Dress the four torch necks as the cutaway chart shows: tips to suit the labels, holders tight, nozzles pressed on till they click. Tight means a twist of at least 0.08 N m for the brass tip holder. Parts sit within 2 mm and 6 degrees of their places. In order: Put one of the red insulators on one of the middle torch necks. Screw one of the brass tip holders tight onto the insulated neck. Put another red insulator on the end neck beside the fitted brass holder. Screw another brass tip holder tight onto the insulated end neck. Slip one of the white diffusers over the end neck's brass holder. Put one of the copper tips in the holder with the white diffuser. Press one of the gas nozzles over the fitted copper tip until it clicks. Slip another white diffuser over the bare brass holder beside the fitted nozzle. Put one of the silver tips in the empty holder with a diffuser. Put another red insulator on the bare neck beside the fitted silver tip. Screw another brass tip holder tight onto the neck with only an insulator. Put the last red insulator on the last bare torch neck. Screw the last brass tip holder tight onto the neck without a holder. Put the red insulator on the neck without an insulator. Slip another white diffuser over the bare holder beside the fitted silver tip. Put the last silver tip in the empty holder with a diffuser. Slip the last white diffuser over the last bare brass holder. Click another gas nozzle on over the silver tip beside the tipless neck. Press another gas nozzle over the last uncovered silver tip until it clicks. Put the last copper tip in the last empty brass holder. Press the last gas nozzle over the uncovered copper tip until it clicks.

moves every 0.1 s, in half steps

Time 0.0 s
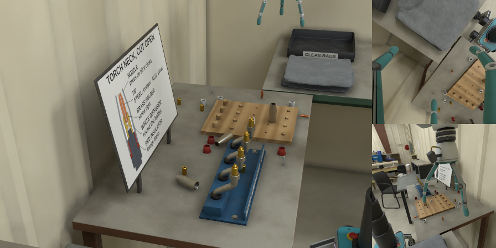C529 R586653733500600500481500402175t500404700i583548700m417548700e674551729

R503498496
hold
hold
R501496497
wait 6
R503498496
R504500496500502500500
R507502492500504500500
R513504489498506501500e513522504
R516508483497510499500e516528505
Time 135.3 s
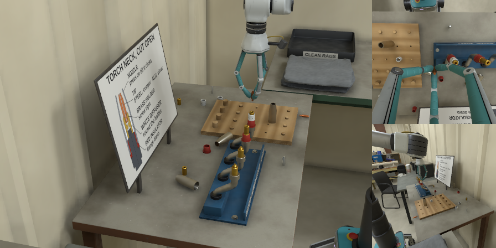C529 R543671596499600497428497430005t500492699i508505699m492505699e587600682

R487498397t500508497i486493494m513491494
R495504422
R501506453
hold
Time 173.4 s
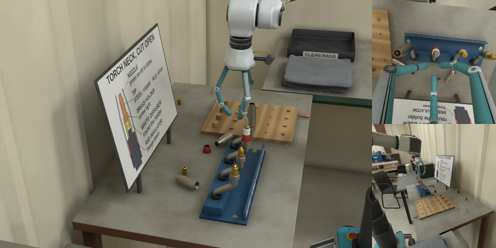C529 R526670566498600501438500422031t500478700i519511700m481510699e574597645

R426570580500456500500t500497500i503502500e506516526
R437588594499454498500m499501500e513528538
R448600598500452500500e514534538
R452608596499452498500e513536527
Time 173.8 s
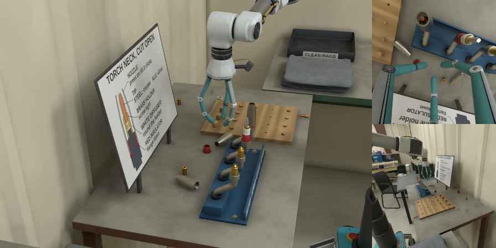C529 R516684580499600501459500409034t500476699i521512700m480512699e576600649

R454612590500450500500
R456612582500452500500
R461608573500456500500
R470590555500466500500
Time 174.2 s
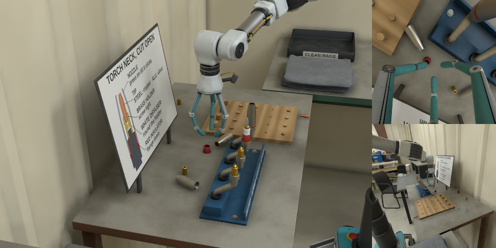C529 R509702593500600500483500401034t500476699i521512700m480512699e578606651

R480572541500478500500
R491544522501488502500
R497524513
hold
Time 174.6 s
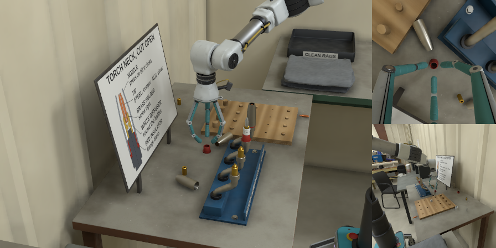C529 R507709598500600500490500400034t500476699i521512700m480512699e579610649

hold
hold
R503498496
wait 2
R503496496
hold
R503496496
hold
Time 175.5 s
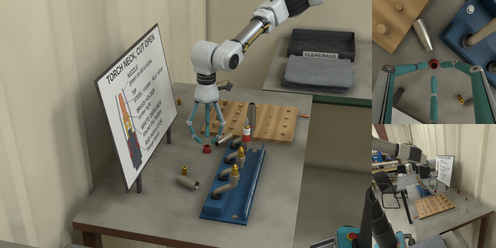C529 R507710597500600500490500400034t500476699i521512700m480512699e579610649

hold
R502518499
R502536499t500502500i498499500m501499500
R504548498t500504499i494497498m505497498
R504544498t500501500i499499500m501499500
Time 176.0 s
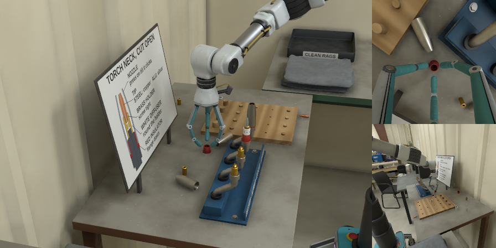C529 R507714598500600500490500400030t500479699i518511699m481511699e580612647

R504530498
R502516499
hold
Rt500502500i497499500m502499500
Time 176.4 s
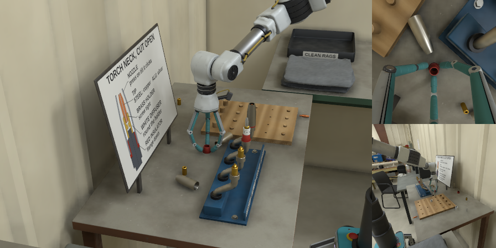C529 R507718598500600500490500400031t500478699i519511700m481511699e581615645

Rt500504500i495497500m504498500
Rt500504500m504498500
Rt500504500i495497500m504498500
Rt500504500i495497500m504498500
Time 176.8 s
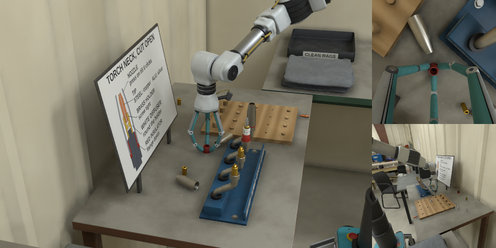C529 R507718598500600500490500400021t500483699i514508700m485508699e581615645

Rt500504500i499500500m504498500
Rt500503499i495497498m505497498
Rt500507497i489494495m510494496
R502496499t500510496i484491493m514492494
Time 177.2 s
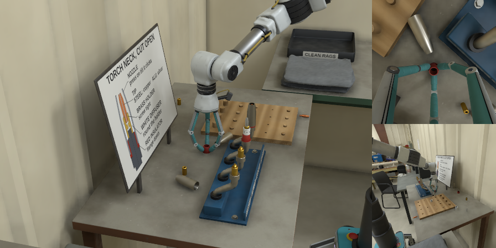C529 R507718598500600500490500400018t500484699i513507700m487508699e580615645

R504484498i485492494
R504470498i486492495
R502454499e491474518
R502448499m513492495e489470519
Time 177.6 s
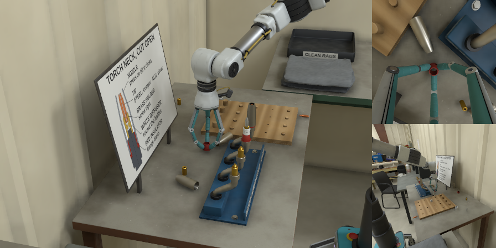C529 R507716598500600500490500400017t500485699i512507699m487508699e580613647

R502456499
hold
hold
hold
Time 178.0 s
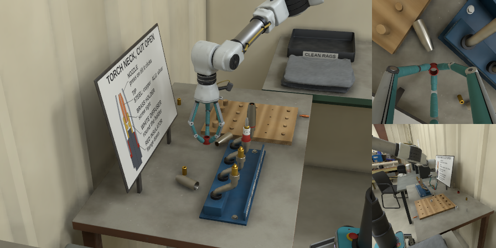C529 R507710598500600500490500400017t500485699i512507699m487508699e579610649

hold
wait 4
R500498500
hold
hold
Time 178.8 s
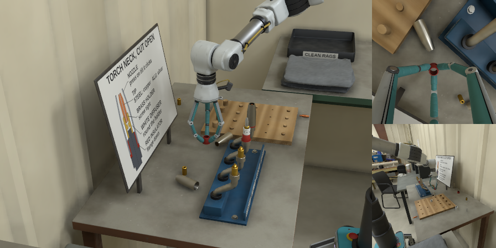C529 R507710598500600500490500400017t500485699i512507699m487508699e579610649

hold
R503498496
hold
R504494494
R506480481500502500500
R510460466500504500500
R518440442500506500500
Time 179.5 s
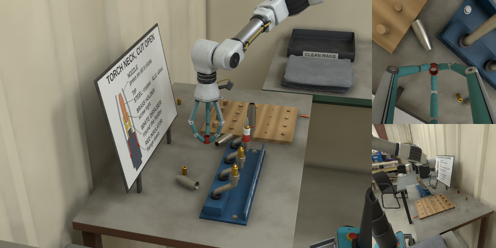C529 R507707596500600500490500401017t500485699i512507699m487508699e579609649

R525426420500508500500
R532420403499508498500
R535416395499510498500
R537414390499510498500e486466453
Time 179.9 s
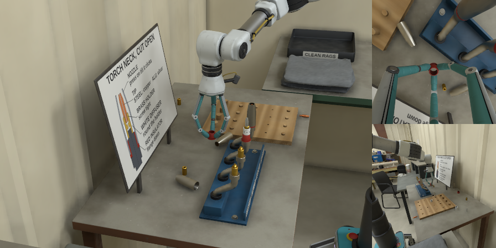C529 R511696583500600500485500401017t500485699i512507699m487508699e577605645

R537416390499510498500e485462447
R538418389499510498500
R540420388499510498500
R543426385499510498500
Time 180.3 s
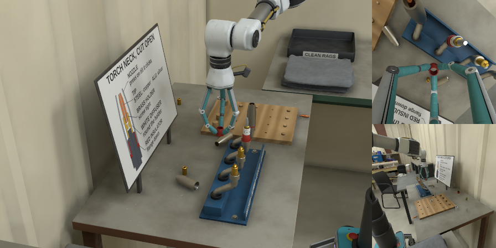C529 R517683565501600499480499402017t500485699i512507699m487508699e575599637

R545438384500510500500
R551462387500508500500
R552486398500508500500
R548504418e508504445
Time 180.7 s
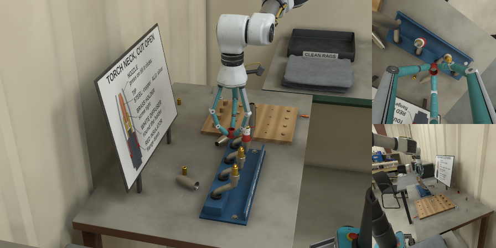C529 R524676548501600499475499403017t500485699i512507699m487508699e575597626

R542514441e508506462
R529512465
hold
R508502494
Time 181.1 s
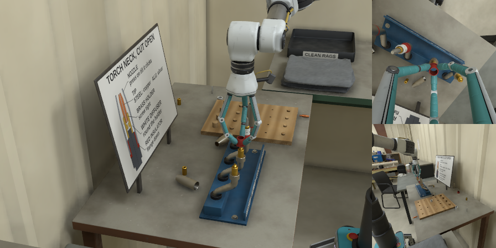C529 R529678541501600499474499404017t500485699i512507699m487508699e575598621

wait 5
R503498501
hold
hold
hold
R502500499
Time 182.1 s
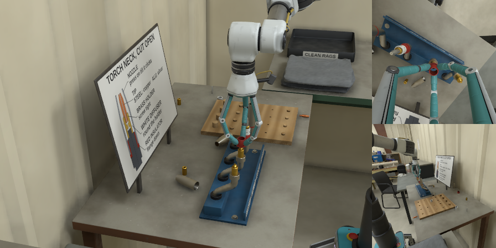C529 R529678541501600499474499404017t500485699i512507699m487508699e575598621

R500502500501500502500
R500506500
R502508499
R502510499
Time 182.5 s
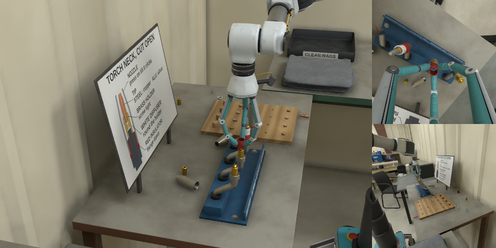C529 R529679541500600499474499404017t500485699i512507699m487508699e576598621

R502512499
R503512501
R503512501
R503512501
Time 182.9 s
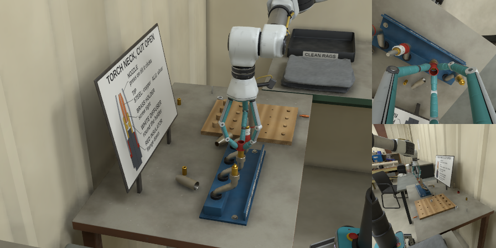C529 R529681541500600499474499404017t500485699i512507699m487508699e576599621

R502512499
R502512499t500508497i486493494m513491494
R502514499
R502514499
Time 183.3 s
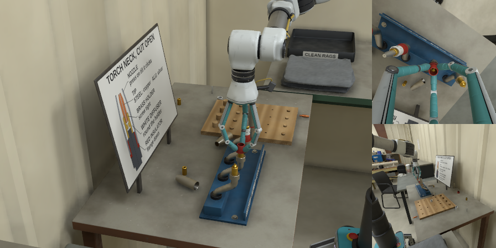C529 R529684541500600499474499403017t500484698i512507699m487507699e576600620

R503514501
R503512501
R503512501
R501512502
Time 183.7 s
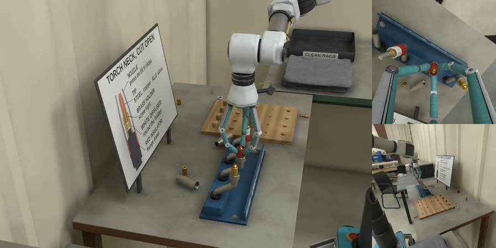C529 R529686541500600499474499403017t500484698i512507699m487507699e577602620

R500512500
R500510500
hold
R503502501
R503498501
